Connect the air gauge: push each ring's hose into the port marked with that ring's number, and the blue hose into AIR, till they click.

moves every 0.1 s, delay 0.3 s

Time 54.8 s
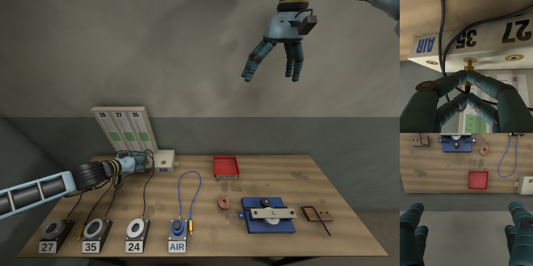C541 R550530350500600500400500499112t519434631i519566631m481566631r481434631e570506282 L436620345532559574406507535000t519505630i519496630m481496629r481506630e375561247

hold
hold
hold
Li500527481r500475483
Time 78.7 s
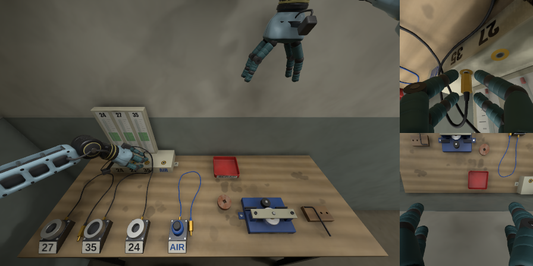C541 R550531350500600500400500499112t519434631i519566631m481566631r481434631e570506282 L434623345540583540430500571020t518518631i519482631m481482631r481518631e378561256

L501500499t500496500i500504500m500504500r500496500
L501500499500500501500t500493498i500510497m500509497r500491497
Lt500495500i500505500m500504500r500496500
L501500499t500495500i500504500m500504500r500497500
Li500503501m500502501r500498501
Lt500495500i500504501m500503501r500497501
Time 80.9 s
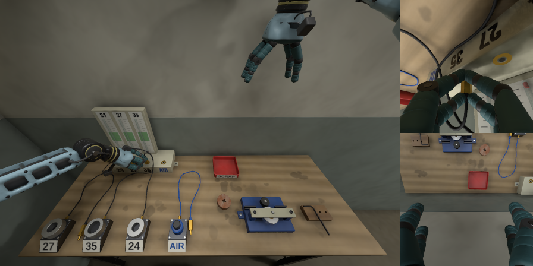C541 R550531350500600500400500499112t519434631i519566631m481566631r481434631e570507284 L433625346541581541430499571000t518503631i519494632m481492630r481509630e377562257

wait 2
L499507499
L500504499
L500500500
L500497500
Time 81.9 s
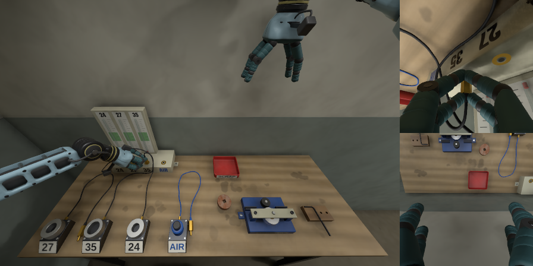C541 R550531350500600500400500499112t519434631i519566631m481566631r481434631e570506282 L433625345540582540430500571000t518503631i519494632m481492630r481509630e378562256

Lt501473481i500541465m500538471r500463472
L501498499500500500500t500481487i500532476m500530481r500471481
Lt500498496i500510492m500510494r500490494
Lt500511500i500493498m500495500r500505500
Lt500512501i500491500m500493501r500507501
Li500491501m500493501r500507501
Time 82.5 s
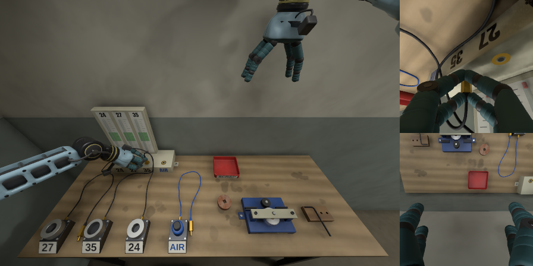C541 R550531350500600500400500499112t519434631i519566631m481566631r481434631e570506282 L434624345540583539430500571000t518503631i519494632m481492630r481509630e378562256

hold
Lt500501500m500498500r500501500
L500499499
L498497497498499501500r500499500
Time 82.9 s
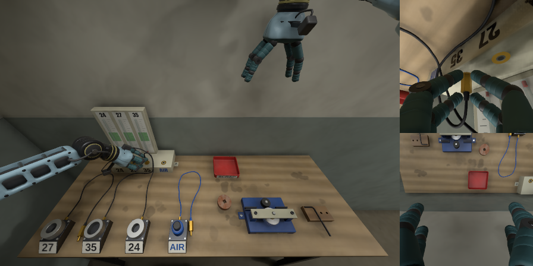C541 R550531350500600500400500499112t519434631i519566631m481566631r481434631e570506282 L434624345540583540430500571011t518514631i519487631m481486631r481515631e378562256

L496494494496498501500
L491490489492495503500
L487486485488493504500
L483486479484491506500
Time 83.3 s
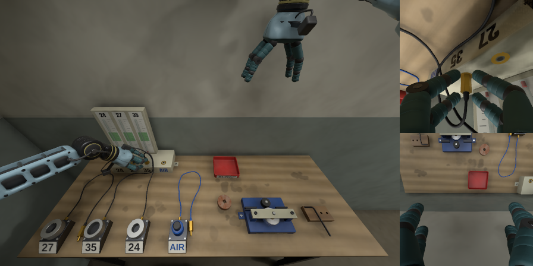C541 R550531350500600500400500499112t519434631i519566631m481566631r481434631e570506282 L433624344539583539429500571015t518515631i519484631m481484631r481516631e378561256

L481488475481490506500
L480493472480489507500
L480497470479488507500
L480501469479488507500
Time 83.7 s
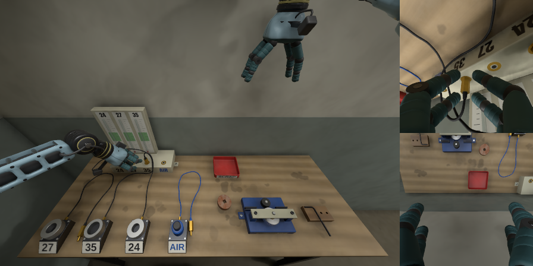C541 R550531350500600500400500499112t519434631i519566631m481566631r481434631e570506282 L428620339532590529423506564015t518515631i519484631m481484631r481515631e377560255

L480503469479488507500
L480504469479488507500
L481504469479488507500
L480504468478489508500
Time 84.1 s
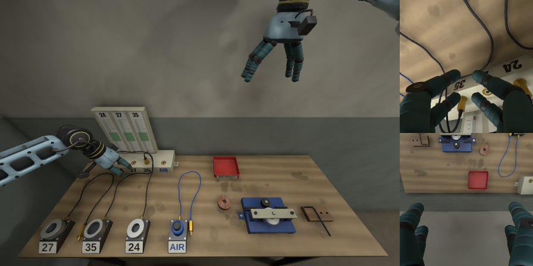C541 R550531350500600500400500499112t519434631i519566631m481566631r481434631e570506282 L420619327521597508413515548015t518515631i519484631m481484631r481515631e376558253

L480504469478489508500
L480505469478489507500
L480505469479488507500
L480505468479488507500
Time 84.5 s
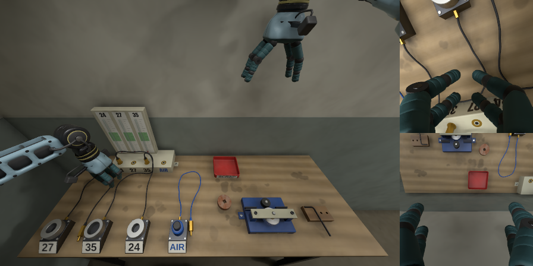C541 R550531350500600500400500499112t519434631i519566631m481566631r481434631e570506282 L413621318514598489407517534015t518515631i519484631m481484631r481515631e376558253

L480505468479488508500
L480505468479488508500
L480505469479488507500e501500505
L482507471479488507500
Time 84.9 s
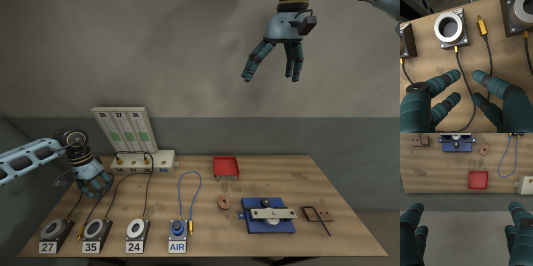C541 R550531350500600500400500499112t519434631i519566631m481566631r481434631e570506282 L406623307510594467402516516015t518515631i519484631m481484631r481515631e376559253

L483509474479489507500
L487512479481490507500
L490513484483491506500
L495512491488493505500
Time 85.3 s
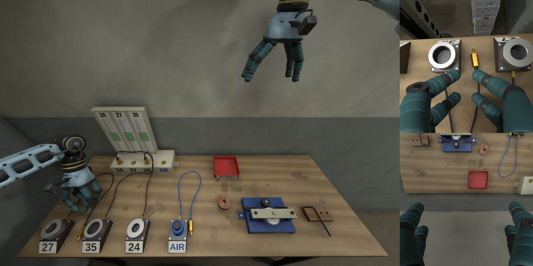C541 R550531350500600500400500499112t519434631i519566631m481566631r481434631e570506282 L398625295509582444400508497015t518515631i519484631m481484631r481515631e377559254

L498510495491495503500
hold
L501502499
hold
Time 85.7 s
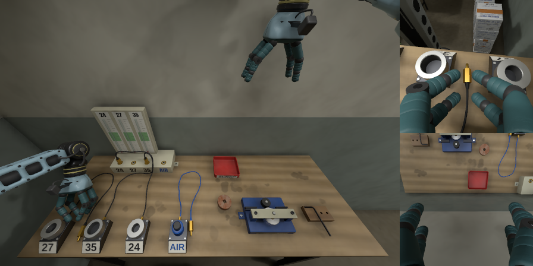C541 R550531350500600500400500499112t519434631i519566631m481566631r481434631e570506282 L395629291510572431401501486015t518515631i519484631m481484631r481515631e379562258

hold
L501502497498500500500
L501506495496500500500
L501512491493501500500
L502516489491501499500
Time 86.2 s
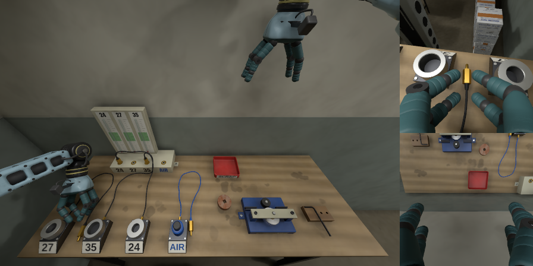C541 R550530350500600500400500499112t519434631i519566631m481566631r481434631e570506282 L395630291510571430401500486015t518515631i519484631m481484631r481515631e379562259

L502518488490501499500
L502516489492501499500
L502512493495501500500
L501507496
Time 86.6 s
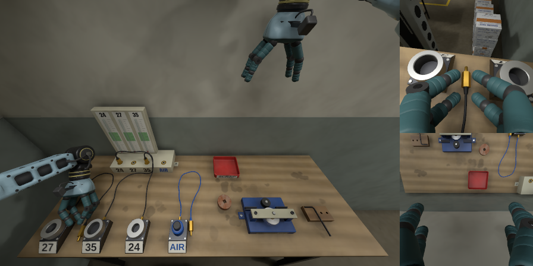C541 R550531350500600500400500499112t519434631i519566631m481566631r481434631e570506282 L395633289510565425401500486015t518515631i519484631m481484631r481515631e380564261

L501503498499500500500
hold
hold
Lt500495500i500506499m500504500r500496500
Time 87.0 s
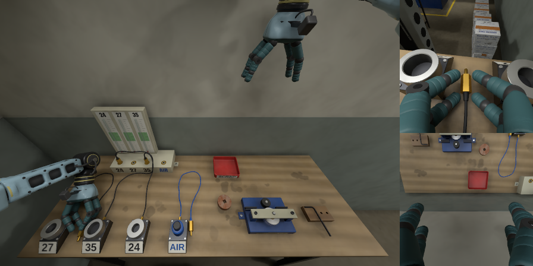C541 R550531350500600500400500499112t519434631i519566631m481566631r481434631e570506282 L396638286510559420401500487015t518515631i519484631m481484631r481515631e382567264

hold
Lt500495500i500505500r500495500
Lt500495500i500504500m500505500r500495500
Lt500495500i500504500r500494500
